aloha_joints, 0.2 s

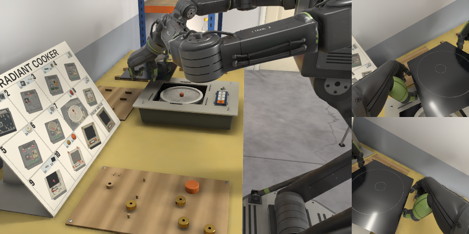R joints 75 52 -81 97 59 -54 56, 573 -210 111, 0 23 -97, 100 -1 0, 32, tips 14 14 124, 15 79 125, 6 44 75, -10 40 67, -22 39 60. L joints 77 20 -84 88 45 -67 79, 574 -17 109, 0 -23 -97, -100 0 0, 32, tips 15 -14 124, 15 -79 125, 6 -43 74, -10 -40 66, -22 -39 60. Torso joints 353. Base. Camera 274 964 506, 17 -87 -47, -98 -19 0
[1.336, 0.344, -1.466, 1.541, 0.788, -1.175, 1.372, 0.33, 0.015, -0.014, 0.124, 0.015, -0.079, 0.125, 0.006, -0.043, 0.074, -0.010, -0.040, 0.066, -0.022, -0.039, 0.060, 1.311, 0.915, -1.421, 1.698, 1.038, -0.942, 0.986, 0.34, 0.014, 0.014, 0.124, 0.015, 0.079, 0.125, 0.006, 0.044, 0.075, -0.010, 0.040, 0.067, -0.022, 0.039, 0.060, 0.353, 0.000, 0.000, 0.000]

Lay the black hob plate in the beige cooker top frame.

[1.327, 0.380, -1.460, 1.617, 0.782, -1.198, 1.405, 0.32, 0.026, -0.015, 0.125, 0.015, -0.079, 0.125, 0.006, -0.044, 0.075, -0.010, -0.040, 0.066, -0.021, -0.039, 0.060, 1.300, 0.918, -1.419, 1.767, 1.000, -0.963, 1.054, 0.33, 0.023, 0.014, 0.125, 0.016, 0.077, 0.125, 0.006, 0.044, 0.075, -0.010, 0.040, 0.067, -0.021, 0.039, 0.060, 0.353, 0.000, 0.000, 0.000]
